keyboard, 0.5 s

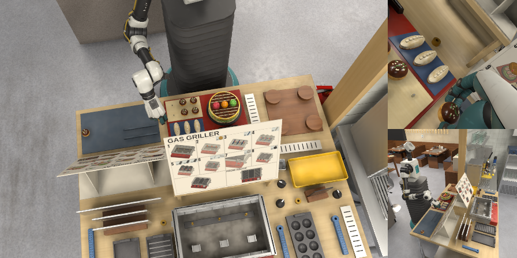R -186 1475 653, -1 100 0, 48 0 -88, 28, tips 15 25 124, 24 68 125, 6 68 125, -10 43 56, -22 42 51. Base. Camera 1538, -2 93 37, 100 2 0

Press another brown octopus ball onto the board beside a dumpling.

> d49 f3 w20 q9 x15
